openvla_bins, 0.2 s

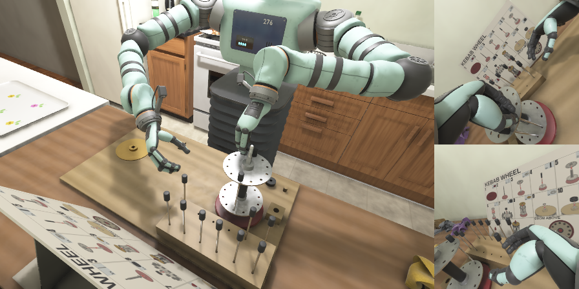R -90 34 573, 84 53 13, -35 70 -62, 40, tips 13 13 105, 18 66 105, 3 66 105. L 65 6 568, -3 79 61, 48 -52 71, 6, tips 13 -30 105, 18 -46 105, 3 -51 106. Base. Camera 541, 7 -78 -62

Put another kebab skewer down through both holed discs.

128 128 128 128 128 128 128 128 128 128 128 128 128 128 128 128 127 128 128 128 128 128 26 128 130 128 128 126 128 128 125 128 128 128 128
